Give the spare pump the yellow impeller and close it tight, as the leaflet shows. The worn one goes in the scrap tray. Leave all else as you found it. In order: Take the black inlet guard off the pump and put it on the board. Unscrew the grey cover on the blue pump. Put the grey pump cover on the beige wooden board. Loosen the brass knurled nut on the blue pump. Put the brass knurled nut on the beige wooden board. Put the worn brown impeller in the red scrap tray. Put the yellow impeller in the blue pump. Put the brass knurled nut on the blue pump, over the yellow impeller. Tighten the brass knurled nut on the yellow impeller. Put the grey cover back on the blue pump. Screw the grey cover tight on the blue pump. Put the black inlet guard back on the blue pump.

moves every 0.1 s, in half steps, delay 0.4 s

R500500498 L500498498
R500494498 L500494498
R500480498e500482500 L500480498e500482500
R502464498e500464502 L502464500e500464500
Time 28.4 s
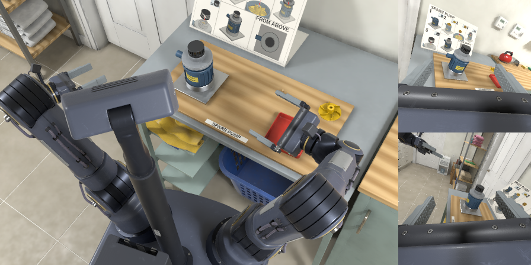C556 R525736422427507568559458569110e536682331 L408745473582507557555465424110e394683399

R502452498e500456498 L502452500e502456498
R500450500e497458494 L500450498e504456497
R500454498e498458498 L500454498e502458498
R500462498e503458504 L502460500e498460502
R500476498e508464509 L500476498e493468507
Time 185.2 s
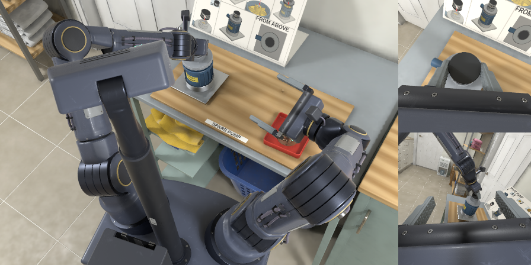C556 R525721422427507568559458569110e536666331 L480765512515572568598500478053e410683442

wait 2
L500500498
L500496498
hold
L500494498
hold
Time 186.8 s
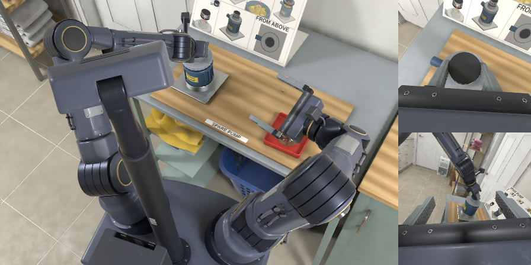C556 R525721422427507568559458569110e536666331 L480766512515572568598500478053e410684443

hold
L496470491
L494440479
L492424459
L489422443
L485430436
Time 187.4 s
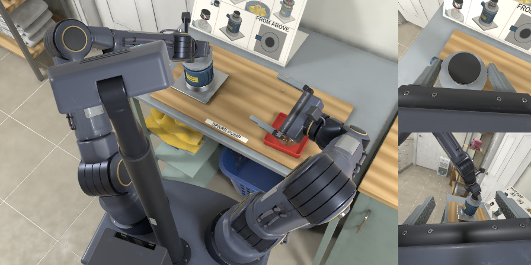C556 R525721422427507568559458569110e536666331 L480766512515572568598501478084e410684443

L485438432
L487452443498500498500
L490466459
L493482477
hold
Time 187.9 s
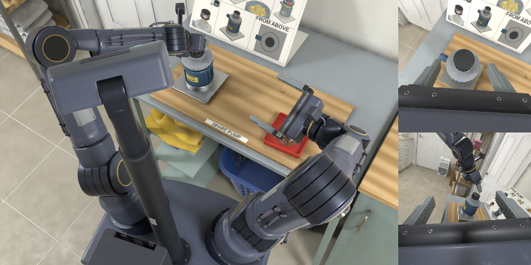C556 R525721422427507568559458569110e536666331 L477748500515572568598500478084e404675427

hold
hold
hold
hold
hold
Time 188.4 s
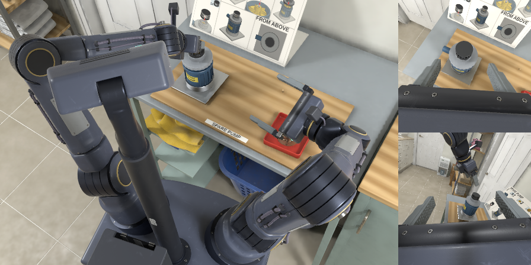C556 R525721422427507568559458569110e536666331 L475740491516572567598500478084e401670417

hold
hold
hold
hold
hold
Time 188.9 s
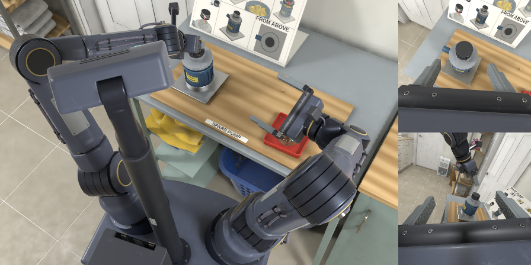C556 R525721422427507568559458569110e536666331 L475740491516572567598500478084e401671417

hold
hold
hold
hold
hold
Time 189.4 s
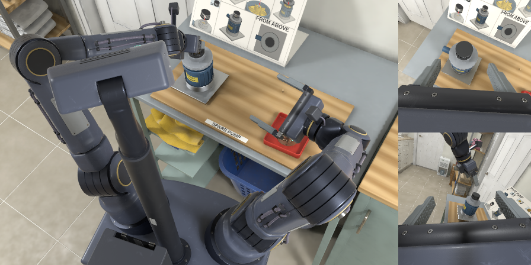C556 R525721422427507568559458569110e536666331 L475740491516572567598500478084e401671417

done
